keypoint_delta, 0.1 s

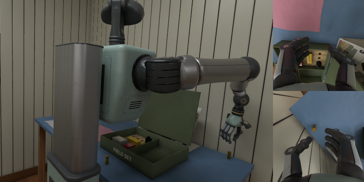R 560 337 959, -4 99 12, -96 0 -29, 36, tips 0 -27 145, 23 26 147, 0 26 147, -23 26 146. L -72 305 1223, 1 100 -1, 72 0 70, 50, tips 0 35 145, 23 -33 147, 0 -33 147, -23 -33 146. Base. Camera 1266, 1 11 99, 100 -7 0

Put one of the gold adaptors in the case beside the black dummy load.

R515525522508499503498500506t500500500i500500499m500500499r500500500 L499500500497499499504499505t500500500i500500500m500500499r500500500 B500500500
